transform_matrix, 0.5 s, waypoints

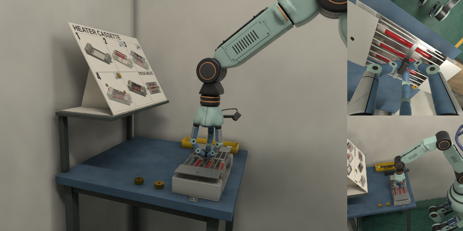R 457 -20 88, 1 -2 -100, -11 99 -2, 14, tips 0 -18 146, 11 8 145, -11 8 145. Base. Camera 215 718 345, 43 -88 -18, -90 -44 3
matrix: -0.994 -0.111 0.014 0.457 -0.111 0.994 -0.018 -0.020 -0.012 -0.019 -1.000 0.088; gripper: 0.014; thumb: 0.000 -0.018 0.146; index: 0.011 0.008 0.145; middle: -0.011 0.008 0.145
base: 0.000 0.000 0.000

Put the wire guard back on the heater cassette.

matrix: -0.995 -0.102 0.018 0.457 -0.103 0.995 -0.010 -0.021 -0.017 -0.012 -1.000 0.083; gripper: 0.001; thumb: 0.000 -0.013 0.144; index: 0.009 0.005 0.143; middle: -0.010 0.004 0.143
